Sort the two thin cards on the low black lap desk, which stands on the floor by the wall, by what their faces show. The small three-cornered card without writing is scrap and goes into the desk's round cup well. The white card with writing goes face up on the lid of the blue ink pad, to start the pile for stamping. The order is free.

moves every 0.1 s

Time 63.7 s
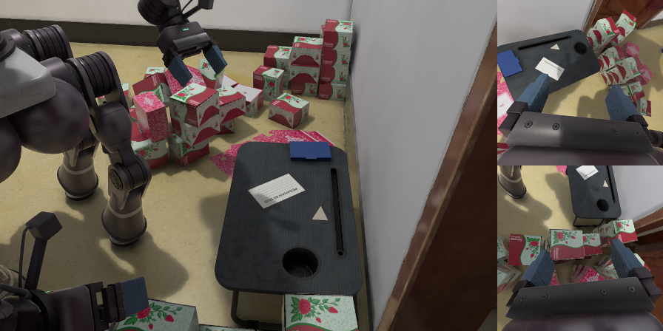C541 R456620324536566566591460491094e356575311 L476605446555562444437486423094e416522531

hold
L505504499500498500500
L513510498501495501491
L522519497501491502500
L529526496502487503500
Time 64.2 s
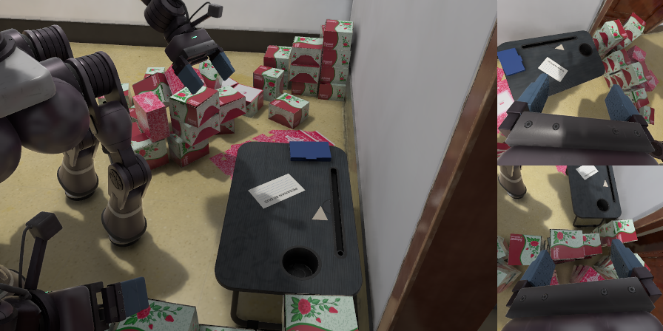C541 R456620324536566566591460491094e356575311 L482611446558563449444485418094e420527530

L533531496502483504500
L534533496503481504500
L531533497503481504500
L528532497503480504500
L526532498503480505500
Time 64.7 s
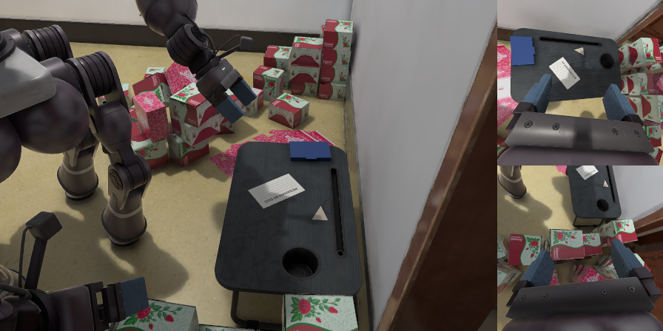C541 R456620324536566566591460491094e356575311 L498627444566570473475486404085e430546521

L525532498503480505500
L523532499503481505500
L522533499503481504500e504534466
L521533499503480504500e503534463
L521534499503480504500e506532461
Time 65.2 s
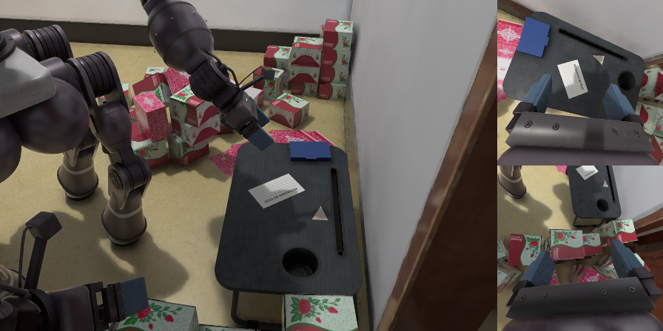C541 R456620324536566566591460491094e356575311 L509643443566575497506490401085e434563505

L520536499503480504500e510530460
L520538499503480505500e512528458
L518541499503480505500
L517543499503481504500
L514544499503483504500
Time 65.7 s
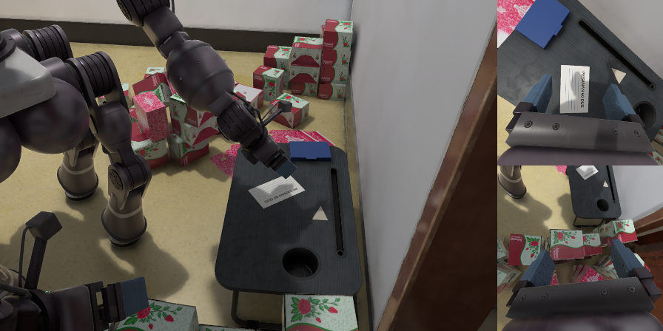C541 R456620324536566566591460491094e356575311 L520665443555580524543497410085e441577483

L511543499502487503500
L508536500501492502500
L503528500501496501500
L501517500
hold
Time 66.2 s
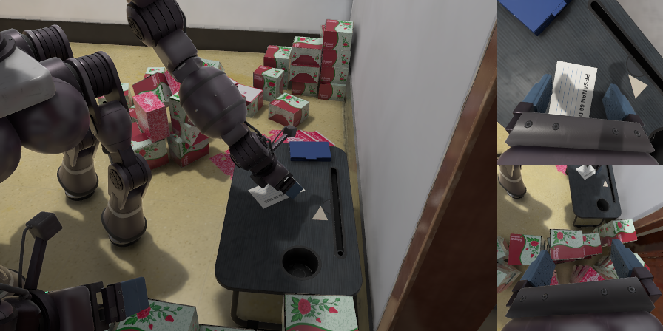C541 R456620324536566566591460491094e356575311 L522679442550581531552500415085e450582468

hold
hold
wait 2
L499501501500501500500
L498502502
L497503502
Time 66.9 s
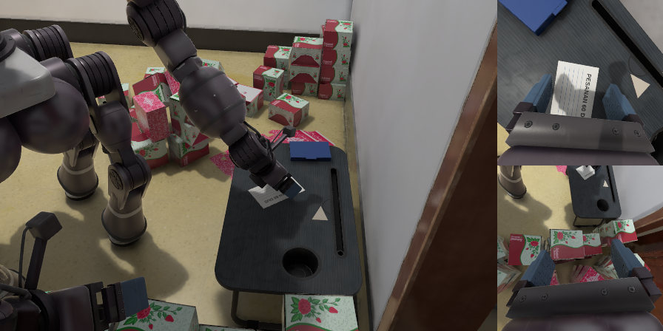C541 R456620324536566566591460491094e356575311 L522680443551581531551500414085e450582468

L497503502499501500500
L497503502
L497503503500501500500
L498504501
L499505500
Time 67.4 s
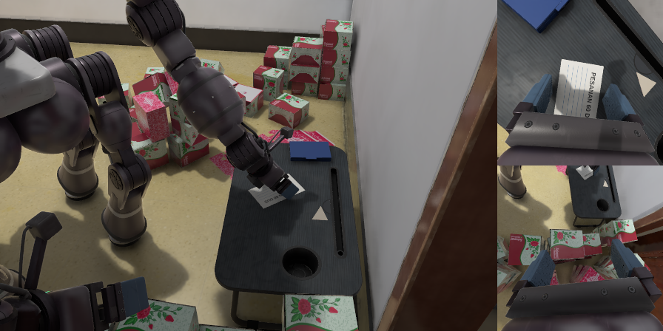C541 R456620324536566566591460491094e356575311 L521682444551581530550500414085e450582468

L500506499
L500506500
L500506500
L500500500
hold
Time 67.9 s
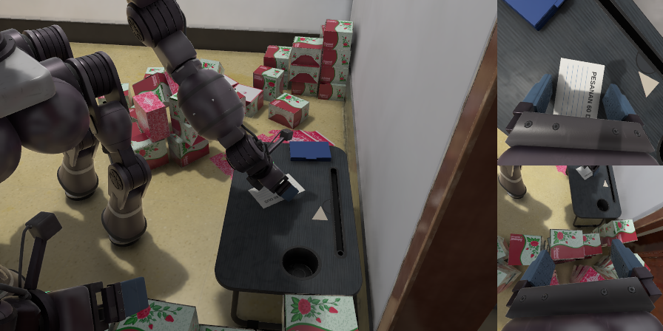C541 R456620324536566566591460491094e356575311 L520683444551581530550500414085e450582467

hold
hold
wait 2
L501502500
L501503500
hold
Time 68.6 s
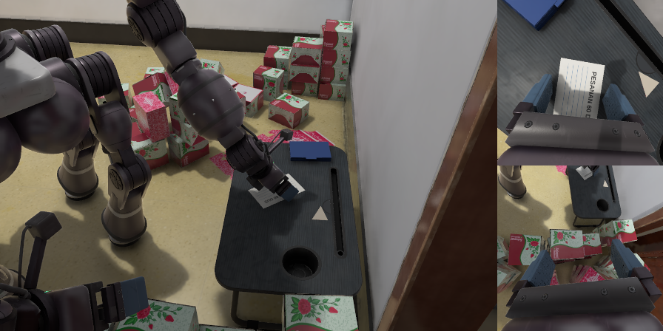C541 R456620324536566566591460491094e356575311 L521683444551581529550500414085e450582467

hold
hold
L501503500500500500497
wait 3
L501503500500500500497
hold
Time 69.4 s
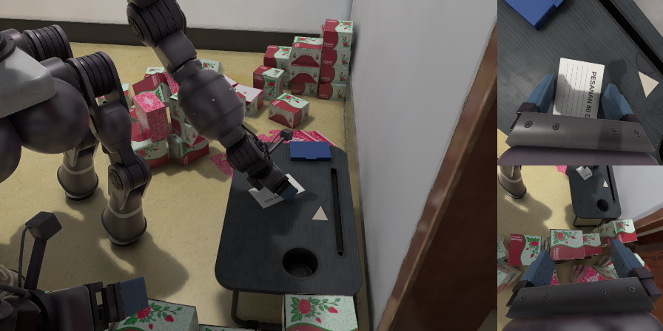C541 R456620324536566566591460491094e356575311 L521683444551581529550500414079e450582467

L501503500500500500497
hold
L500503501500500500497
hold
L500503501500500500497
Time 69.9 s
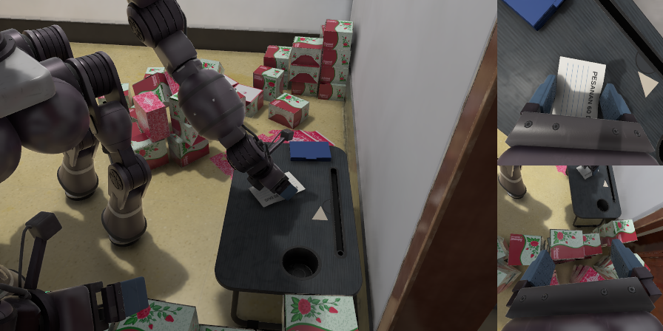C541 R456620324536566566591460491094e356575311 L521683444551581529550500413074e451582467

hold
L500503500500500500497
hold
L500503500500500500497
hold
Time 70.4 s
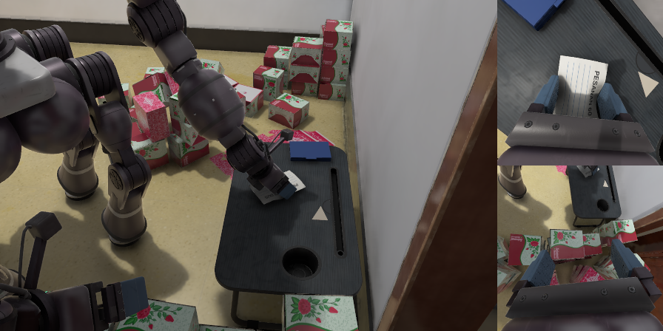C541 R456620324536566566591460491094e356575311 L521683444551581529550500414065e451582467

L500503500500500500497
hold
L500503500500500500497
hold
L500503501500500500497
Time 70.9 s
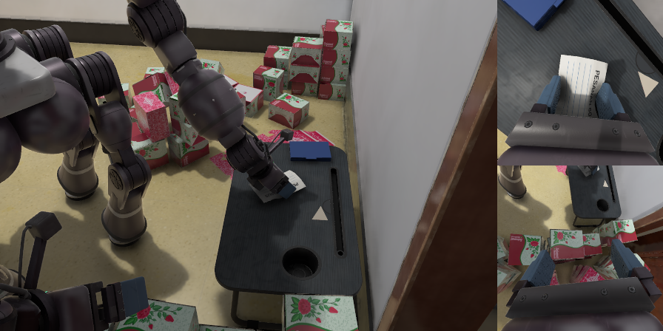C541 R456620324536566566591460491094e356575311 L521683444551581529550500413060e451582467

hold
L500503501500500501497
hold
L500503501500500500497
hold
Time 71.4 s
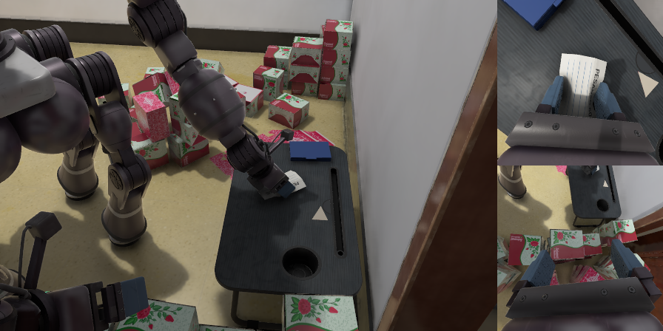C541 R456620324536566566591460491094e356575311 L521683444551581529550500413052e451582467

L500503501500500500497
hold
hold
hold
hold
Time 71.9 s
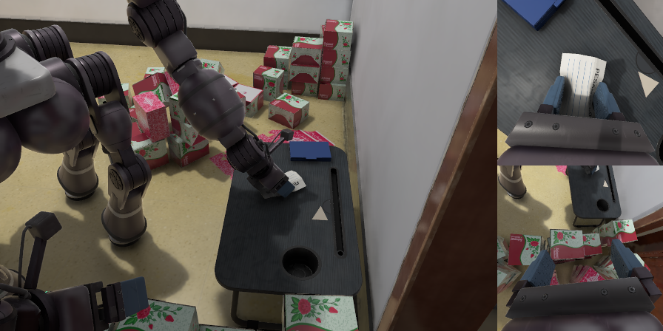C541 R456620324536566566591460491094e356575311 L521683444551581529550500413050e451582467

L500500500
hold
hold
hold
hold
L500497500
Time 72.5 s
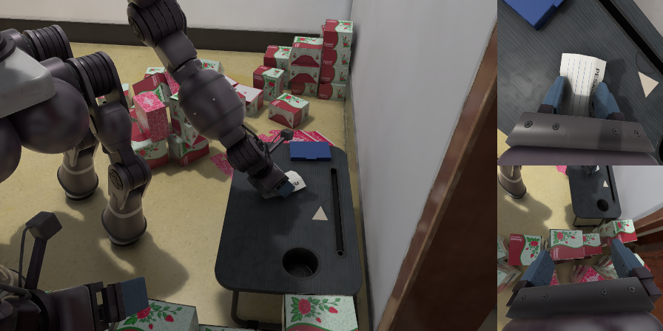C541 R456620324536566566591460491094e356575311 L521683444551581529550500413049e450582467

L500493500
L500489500
L500487501
L500486501
L500487500
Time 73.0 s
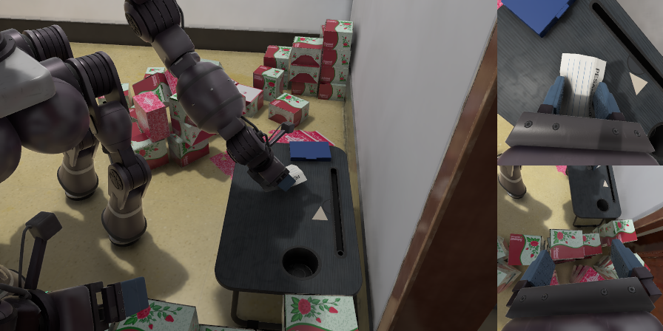C541 R456620324536566566591460491094e356575311 L521677444551581529550500414049e448581471

hold
L500498500
hold
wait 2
L505497507500502500500
L510494514500505500500
